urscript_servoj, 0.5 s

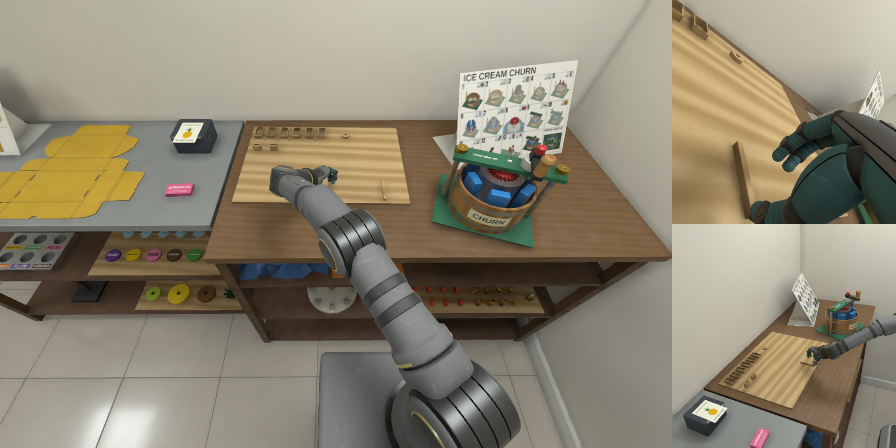R joints -32 69 -2 48 -61 60 103, 659 189 901, 23 -20 -95, 73 -62 31, 37, tips 13 15 104, 20 65 105, 6 65 105. Torso joints 578. Base. Head 0 52. Camera 15 160 1543, 61 0 -79, 0 -100 0
servoj([-0.5560, 1.2111, -0.0388, 0.8362, -1.0656, 1.0386, 1.8062])
rq_move(137)
set_thumb([0.013, 0.015, 0.104])
set_index([0.020, 0.065, 0.105])
set_middle([0.006, 0.065, 0.105])
set_torso([0.578])
set_base([0.000, 0.000, 0.0000])
set_head([-0.0008, 0.9089])

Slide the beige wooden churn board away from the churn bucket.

servoj([-0.5582, 1.1482, -0.0417, 0.9017, -1.0642, 1.0373, 1.8071])
rq_move(111)
set_thumb([0.013, 0.010, 0.105])
set_index([0.020, 0.069, 0.105])
set_middle([0.006, 0.069, 0.105])
set_base([0.000, 0.000, 0.0002])
set_head([-0.0027, 0.9080])
